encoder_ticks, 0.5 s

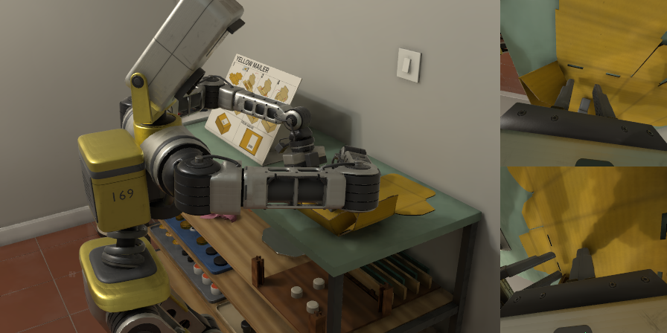R joints 86 25 -101 85 -80 50 -131, 497 9 16, 8 49 -87, 12 -87 -48, 0. L joints 86 36 -95 96 -86 66 -25, 470 77 34, 4 -33 -94, 99 12 0, 36. Torso joints 350. Base. Camera -252 -1132 751, 37 83 -41, 91 -42 -3
3029,2328,899,3015,1141,2616,560,0,3028,2460,970,3135,1075,2798,1760,36,350,0,0,2048

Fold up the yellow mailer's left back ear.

3022,2322,892,3007,1136,2614,558,0,3032,2374,986,2876,1106,2927,1153,75,349,0,0,2048
